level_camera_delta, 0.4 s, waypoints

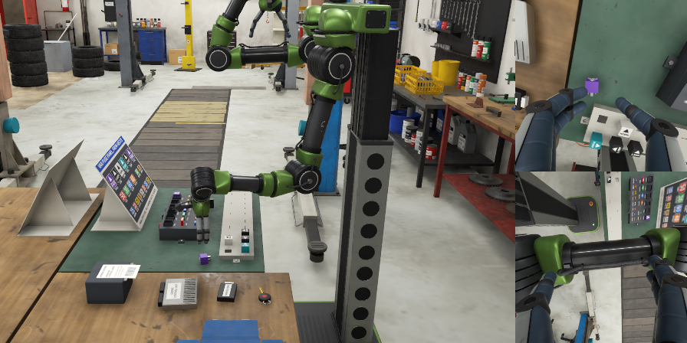R 50 146 2039, 0 100 0, -100 0 -2, 126, tips 0 -75 146, 12 74 147, -12 74 147. L -177 773 1518, 0 100 1, -22 -1 98, 40, tips 0 29 145, 12 -28 147, -12 -28 147. Base. Camera 1647, 1 33 94, 100 -2 0

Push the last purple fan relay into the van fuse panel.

R500500500 L507535481499497500501t500500500i500500500m500501500 B500500500
